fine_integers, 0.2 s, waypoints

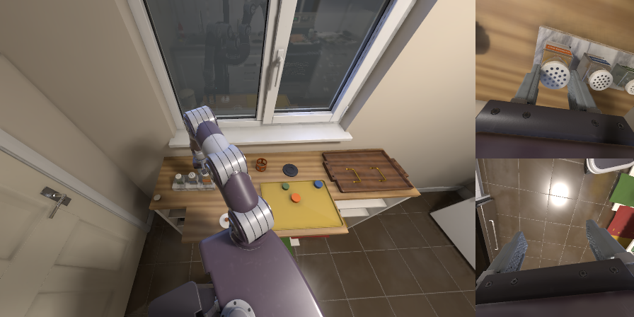R 238 -498 1083, 0 0 -100, 0 100 0, 94. L 1 614 986, 0 1 -100, -96 29 0, 44. Base. Head 67 52. Camera -30 70 1761, 25 57 -78, 92 -40 0
23758,-49812,108312,2,-31406,-11,9400,102,61420,98640,-18672,25167,113,4428,0,0,0,11615,9013

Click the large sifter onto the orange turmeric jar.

23764,-49789,108320,1,-31405,-13,9400,178,61434,97164,-18659,25150,176,3428,-3,1,-3,11594,9009
